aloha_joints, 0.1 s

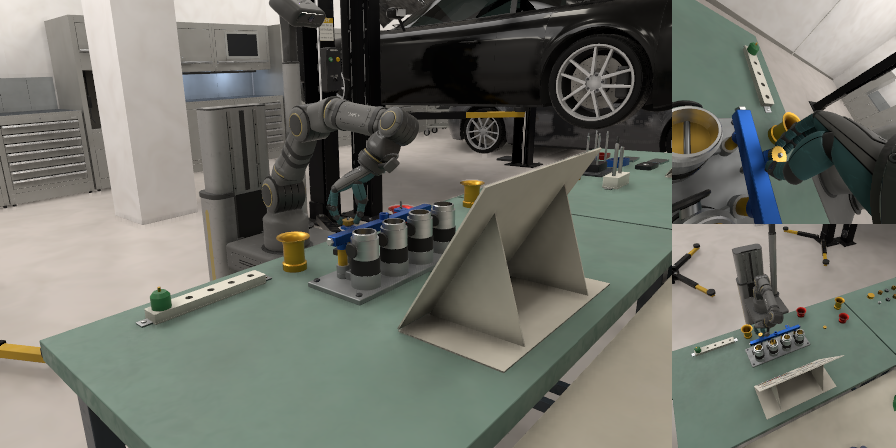R joints 13 32 6 63 -29 111 132, 453 -153 123, 0 0 -100, -82 -58 0, 21, tips 14 22 104, 17 56 106, 4 56 105. Torso joints 429. Base. Camera 1188 -921 419, -68 68 -28, 71 70 -4
[0.230, 0.556, 0.096, 1.105, -0.513, 1.941, 2.312, 0.26, 0.014, 0.022, 0.104, 0.017, 0.056, 0.106, 0.004, 0.056, 0.105, 0.429, 0.000, 0.000, 0.000]

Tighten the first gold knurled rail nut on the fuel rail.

[0.245, 0.305, 0.160, 1.468, -0.665, 1.573, 1.911, 0.40, 0.013, 0.016, 0.104, 0.018, 0.064, 0.105, 0.004, 0.060, 0.105, 0.429, 0.000, 0.000, 0.000]
